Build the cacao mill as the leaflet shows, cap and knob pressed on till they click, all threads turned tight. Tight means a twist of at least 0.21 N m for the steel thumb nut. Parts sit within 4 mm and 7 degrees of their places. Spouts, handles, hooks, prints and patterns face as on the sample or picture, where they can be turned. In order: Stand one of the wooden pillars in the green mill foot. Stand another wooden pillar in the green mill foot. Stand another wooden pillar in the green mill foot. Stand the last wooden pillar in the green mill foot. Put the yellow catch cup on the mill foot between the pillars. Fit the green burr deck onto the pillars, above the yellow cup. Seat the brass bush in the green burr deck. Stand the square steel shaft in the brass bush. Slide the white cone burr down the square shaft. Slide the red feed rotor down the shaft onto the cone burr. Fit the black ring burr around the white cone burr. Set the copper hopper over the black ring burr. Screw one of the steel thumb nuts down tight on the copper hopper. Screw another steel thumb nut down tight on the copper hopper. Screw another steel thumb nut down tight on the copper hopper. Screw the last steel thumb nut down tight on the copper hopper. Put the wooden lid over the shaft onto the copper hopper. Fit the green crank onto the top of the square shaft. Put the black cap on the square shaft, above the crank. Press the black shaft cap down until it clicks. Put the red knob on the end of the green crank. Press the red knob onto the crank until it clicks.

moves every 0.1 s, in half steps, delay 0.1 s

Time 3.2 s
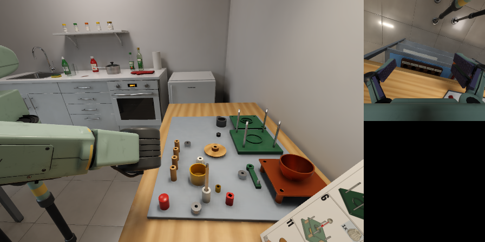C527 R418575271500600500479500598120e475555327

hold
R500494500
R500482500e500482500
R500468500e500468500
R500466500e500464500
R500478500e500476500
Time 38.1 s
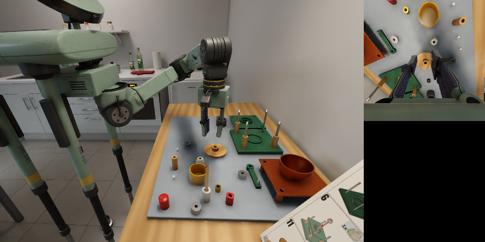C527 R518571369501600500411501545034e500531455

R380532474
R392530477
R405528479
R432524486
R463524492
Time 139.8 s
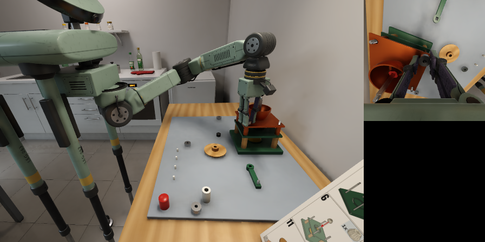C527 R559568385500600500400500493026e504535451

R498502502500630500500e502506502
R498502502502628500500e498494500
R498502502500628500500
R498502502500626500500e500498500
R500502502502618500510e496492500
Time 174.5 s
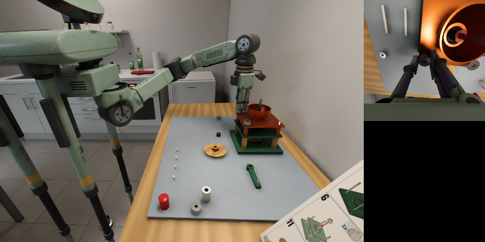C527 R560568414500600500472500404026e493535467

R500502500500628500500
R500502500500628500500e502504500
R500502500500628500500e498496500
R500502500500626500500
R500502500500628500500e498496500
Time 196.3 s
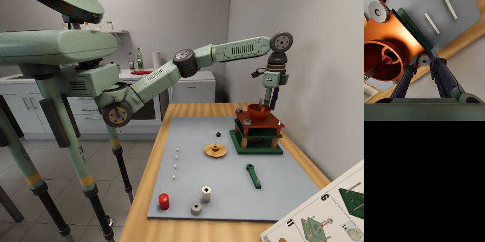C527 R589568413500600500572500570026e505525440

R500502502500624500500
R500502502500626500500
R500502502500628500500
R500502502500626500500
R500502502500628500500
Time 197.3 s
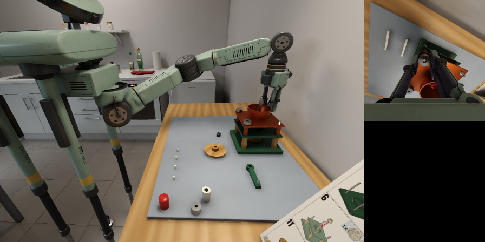C527 R589568413500600500515500401026e507531441

R500502500500628500500
R500502502500626500500
R500502502500628500500
R500502502500628500500
R500502502500626500500
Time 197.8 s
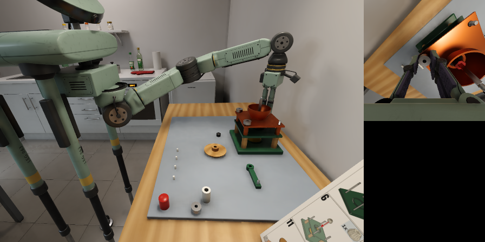C527 R589568413500600500417500444026e508533442

R500502502500626500500
R500502502500628500500
R500502502500628500500
R500502502500624500500
R500502502500620500510
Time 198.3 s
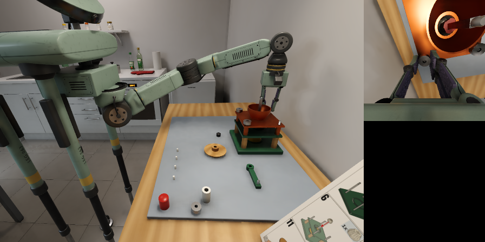C527 R589568412500600500418500558026e508535442

R500502502500580500508
hold
R500500500500506500500
R500498498500492500500
R500498498500450500500
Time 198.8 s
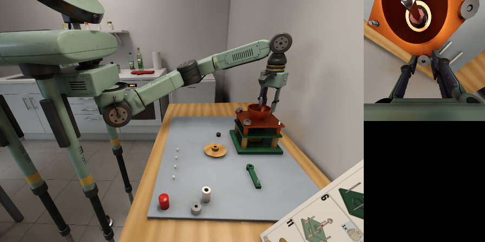C527 R589569413500600500442500582034e508535442

R500498498500404500500
R500500500500380500500
R500500500500374500500
R500500500500374500500
R500500500500374500500
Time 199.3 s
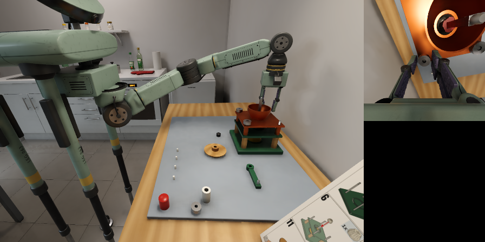C527 R589568413500600500400500508034e508534442

R500500500500374500500
R500500500500374500500
R500500500500376500500
R500500502500372500500
R500500500500372500500
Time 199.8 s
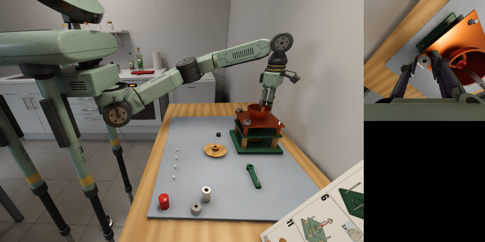C527 R589568413500600500458500409034e507532441

R500500500500372500500
R500500500500374500500
R500498500500372500500
R498498500500374500500
R500500500500374500500
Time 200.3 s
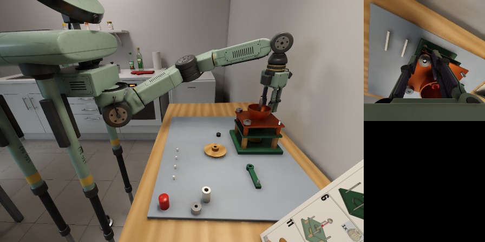C527 R589568413500600500554500416034e507530441

R500500500500372500500
R500500500500374500500
R498500500500374500500
R500500500500374500500
R500500500500372500500
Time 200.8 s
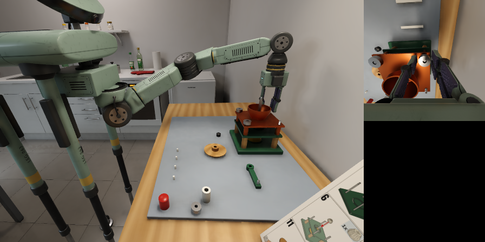C527 R589568413500600500599500512034e505527441

R500498498500382500483
R500498500500424500500
hold
R500502500500496500500
hold
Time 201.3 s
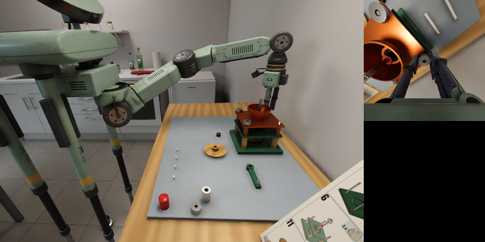C527 R589568413500600500570500571027e505525440

R500502500500500500500
hold
hold
R500502500500550500500
R500502500500600500500
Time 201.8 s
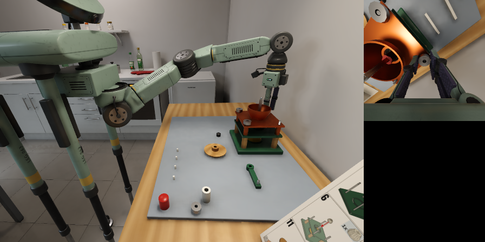C527 R589568413500600500572500570026e505526440

R500502500500624500500
R500502500500626500500
R500502500500626500500
R500502500500626500500
R500502500500628500500
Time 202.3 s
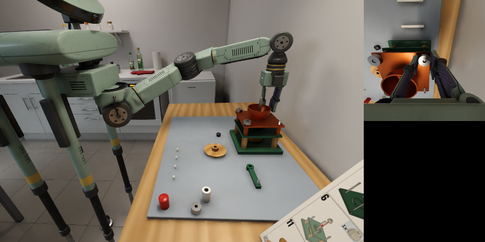C527 R589568413500600500591500459026e506529441

R500502500500628500500
R500502500500628500500
R500502500500628500500
R500502500500624500500
R500502500500626500500
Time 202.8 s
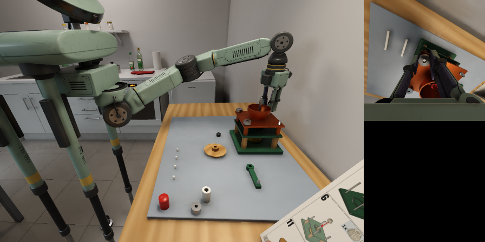C527 R589568413500600500504500400026e507531441

R500502500500630500500
R500502500500628500500
R500502500500626500500
R500502500500628500500
R500502502500626500500
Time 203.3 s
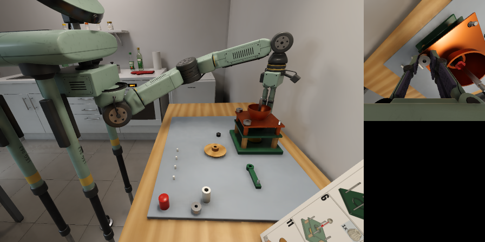C527 R589568412500600500418500443026e508533441

R500502502500628500500
R500502502500626500500
R500502502500628500500
R500502502500626500500
R500502502500618500510
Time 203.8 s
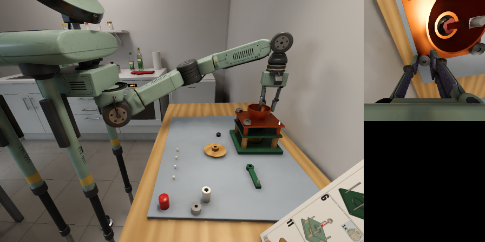C527 R589568412500600500413500549026e508535442

R500502502500578500507
R500502500500532500500
hold
R500498498500492500500
R500500500500450500500
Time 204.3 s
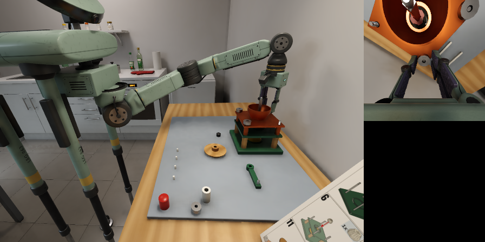C527 R589569413500600500443500583033e509535442

R500500500500404500500
R500500500500378500500
R500500500500374500500
R500500500500372500500
R500500500500372500500
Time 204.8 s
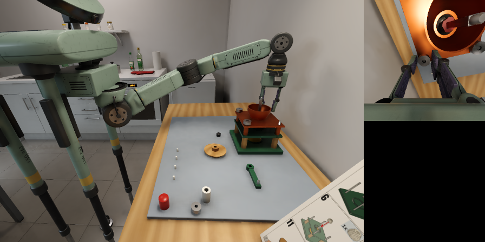C527 R589569413500600500400500510033e508534442

R500500500500372500500
R500500500500372500500
R500500502500372500500
R500500502500372500500
R500500500500374500500
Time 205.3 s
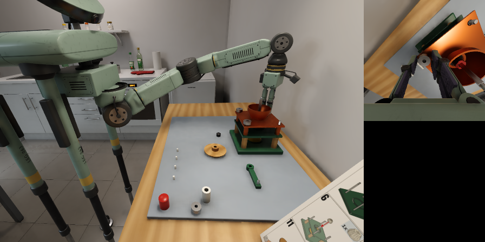C527 R589569413500600500459500409033e507532442

R500500498500376500500
R500500500500374500500
R500500500500372500500
R500500500500372500500
R500500500500372500500
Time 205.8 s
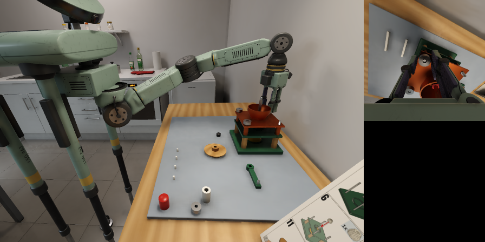C527 R589569413500600500553500415033e507530442

R500500500500372500500
R500500500500372500500
R500500498500374500500
R500500500500374500500
R500500500500372500500
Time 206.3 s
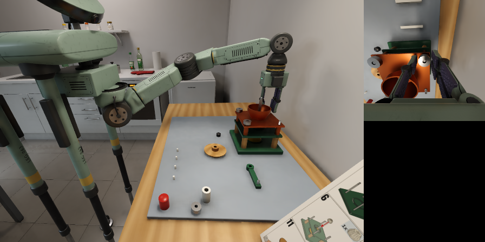C527 R589569413500600500597500523033e506527441

R500502500500384500484
R500500500500426500500
R500500500500468500500
hold
hold
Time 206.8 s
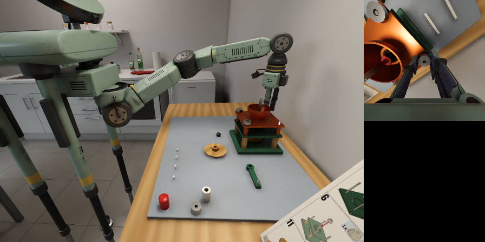C527 R589569413500600500570500571026e505526440

hold
hold
hold
R500500500500550500500
R500500500500598500500
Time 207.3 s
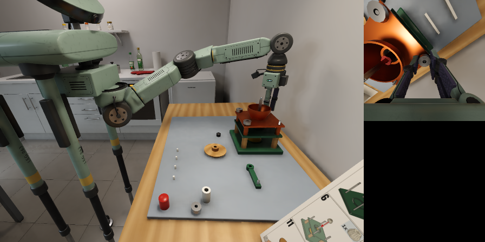C527 R589569413500600500578500563026e505526440

R500500500500624500500
R500500500500628500500
R500500500500626500500
R500500500500628500500
R500500500500626500500
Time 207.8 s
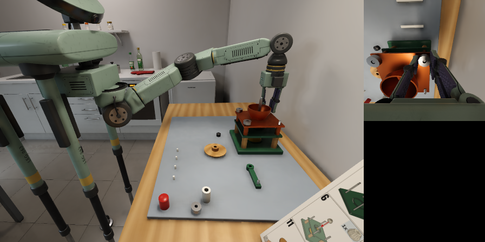C527 R589569413500600500595500469026e506529441

R500500500500626500500
R500500500500628500500
R500500500500628500500
R500500500500626502500
R500500500500628502500
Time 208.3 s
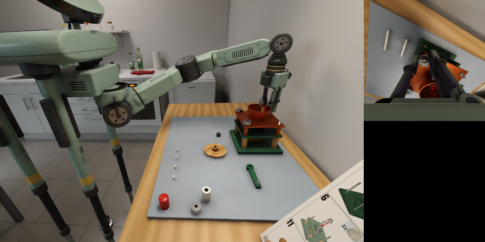C527 R589569413500600500515500401026e507532442

R500500500500628500500
R500500500500626500500
R500500500500628500500
R500500500500628500500
R500500500500626500500
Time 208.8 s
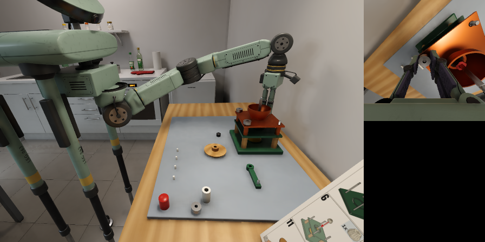C527 R589569413500600500412500453026e508534442

R500500500500626500500
R500500500500628500500
R500500500500626500500
R500500500500626500500
R500500500500618500510
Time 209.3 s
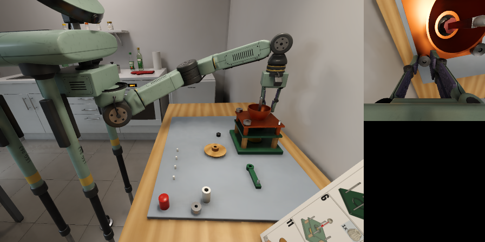C527 R589569412500600500413500549026e508535442

R500500500500578500508
R500500500500534500500
hold
R500500500500492500500
R500500500500450500500
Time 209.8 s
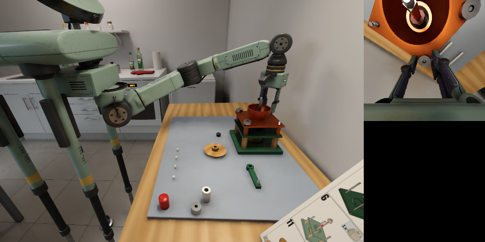C527 R589569413500600500444500583034e509536443

R500500500500404500500
R500500500500378500500
R500500500500376500500
R500500500500372500500
R500498500500372500500
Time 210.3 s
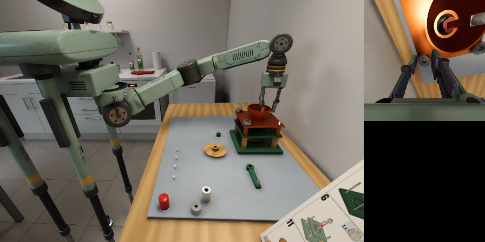C527 R589569413500600500400500509034e508534442

R500498500500374500500
R500500502500374500500
R500500502500374500500
R500500500500374500500
R500500500500372500500
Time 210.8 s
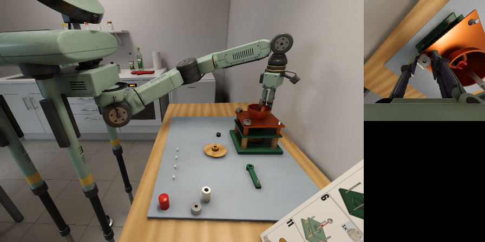C527 R589569413500600500448500415034e508533442

R500500500500372500500
R500500500500374500500
R500500500500376500500
R500500500500374500500
R500498500500374500500
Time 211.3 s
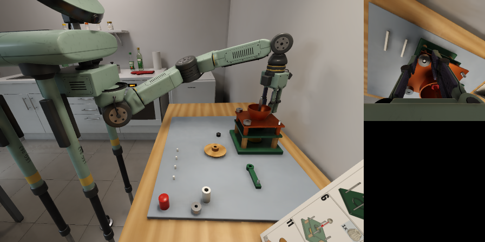C527 R589569413500600500562500422034e507531441

R498498500500372500500
R498500500500372500500
R500500500500374500500
R502500500500372500500e493482493
R500498498500372500500
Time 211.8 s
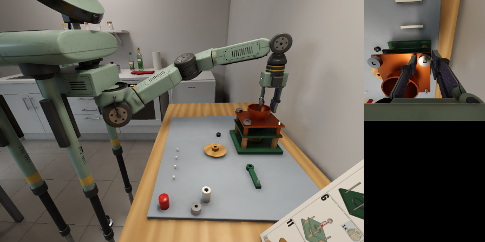C527 R589569413500600500599500510034e506527441

R498500500500380500483
R500500500500422500500
hold
hold
hold
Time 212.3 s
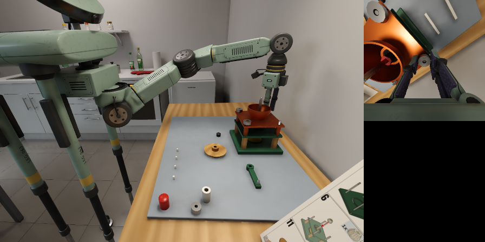C527 R589569413500600500570500571027e505525440

hold
hold
hold
hold
hold
R500500498500550500500
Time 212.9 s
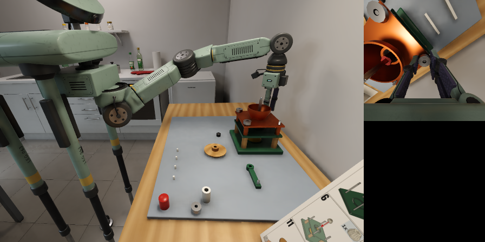C527 R589569413500600500570500571026e505525440

R502500498500598500500
R502500498500624500500
R500500498500628500500
R500500498500628500500
R500500498500626500500
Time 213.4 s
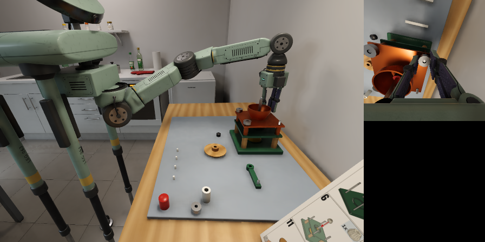C527 R589569413500600500600500491026e506528441

R500500498500628500500
R500500498500628500500
R500500498500628502500
R500500498500626502500
R500500498500628502500
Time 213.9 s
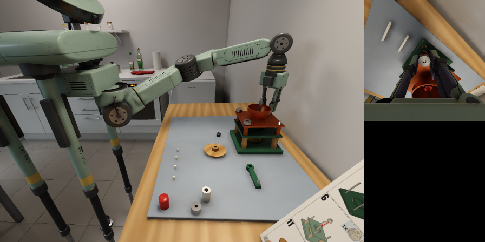C527 R590569413500600500535500406026e507531441

R500500500500626500500
R500500500500628500500
R500500500500626500500
R500500500500626500500
R500500500500626500500
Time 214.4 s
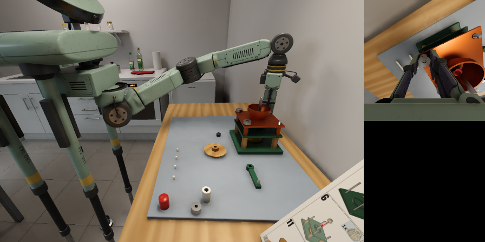C527 R589569412500600500431500427026e508533442

R500500500500626500500
R500500500500630500500
R500500500500626500500
R500500500500626500500
R500500500500616500500
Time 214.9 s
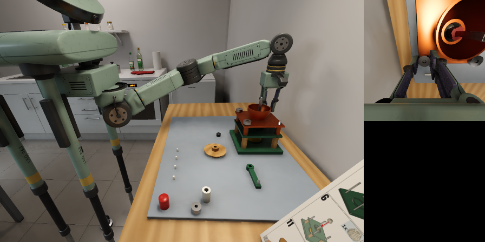C527 R589569412500600500404500529026e508535442

R500500500500600500500
R500500500500586500500
R500500500500576500500
R502500500500564500500
R500498500500554500500
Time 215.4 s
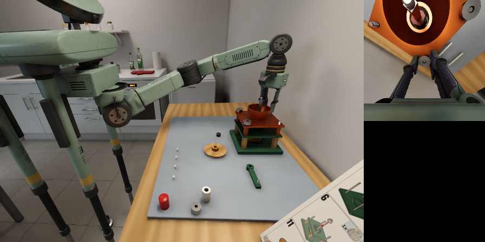C527 R589569412500600500453500588026e509536442

R502498500500534498500
R500498500
R500498500500504500500
hold
hold
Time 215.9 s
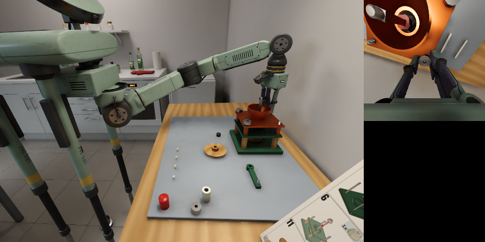C527 R589569412500600500471500596026e509536442

R500498500500502500510
R500498500500502500508
hold
hold
R500498500
R500482500
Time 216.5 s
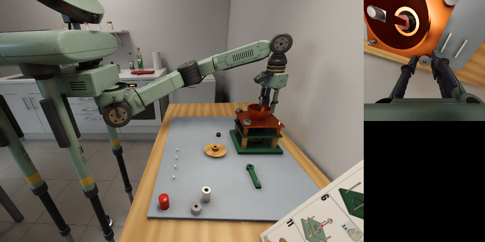C527 R589569412500600500472500596034e509536442

R498464498500498500500
R489440489500488500500
R477426475500476500508
R461412456500460500500
R449412444500444500500
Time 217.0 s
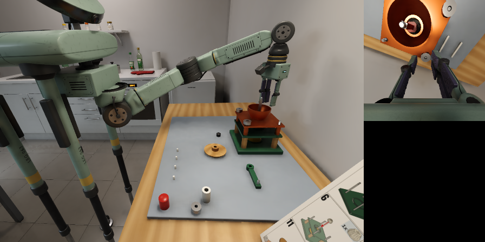C527 R586556409500600500461500592037e507528438

R435430429500434500500
R426458420500432502500
R428492422500430502500
R433516429500428500500
R433538425500422500500
